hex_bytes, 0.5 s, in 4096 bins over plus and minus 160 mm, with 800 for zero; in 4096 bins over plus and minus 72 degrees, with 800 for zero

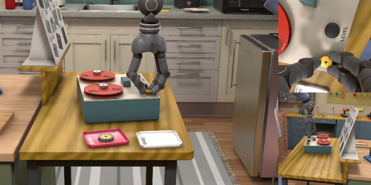R 36 408 1402, 0 100 0, 93 0 36, 11, tips 0 -18 176, 15 16 177, -15 16 177. Base. Camera 512, 1 29 96, 100 -2 0

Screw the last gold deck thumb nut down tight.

81C80A8007FE7FBDC6FFF800800800800800800800800800800800800
